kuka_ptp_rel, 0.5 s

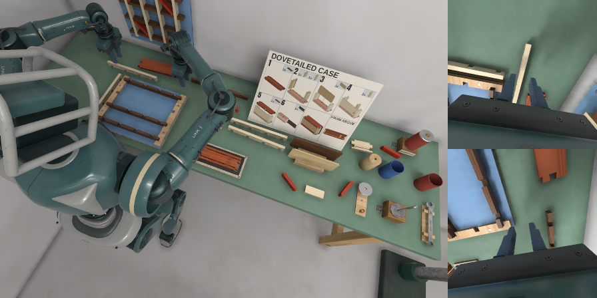R joints 94 18 -91 72 -86 91 -36, 541 -76 960, -1 1 -100, 100 0 -1, 28. L joints 98 41 -100 77 -83 87 -55, 551 261 951, 0 0 -100, 100 0 0, 28. Torso joints 365. Base. Camera -62 -432 1783, 40 10 -91, 35 -94 6

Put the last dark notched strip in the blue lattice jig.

R: PTP_REL {A1 -2.59, A2 -1.35, A3 -0.78, A4 -19.39, A5 -1.50, A6 -1.59, A7 -18.08}
L: PTP_REL {A1 0.01, A2 0.05, A3 0.00, A4 0.06, A5 0.00, A6 -0.01, A7 0.02}
